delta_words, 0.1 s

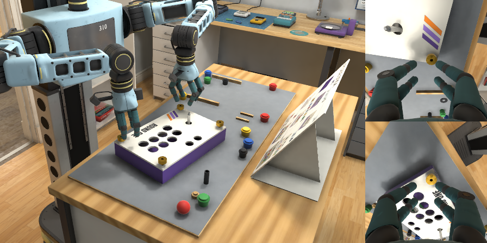R -140 571 893, 8 100 1, -32 2 95, 35, tips 19 -25 131, 19 25 131, -19 25 131, -19 -25 131. L 31 573 1109, 5 100 5, -85 2 53, 35, tips 19 26 131, 19 -25 131, -19 -25 131, -19 25 131. Base. Camera 679, 2 52 86, 100 -3 0

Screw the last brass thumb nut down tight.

R right 15 up 15 near 18 tipnear 3 ccw 30 close 1t500500500i500500500m500501500r500500500 L right 17 up 15 near 16 tipnear 2 ccw 31 tipright 2 close 1t500501500i500500500m500499500r500501500 B500500500
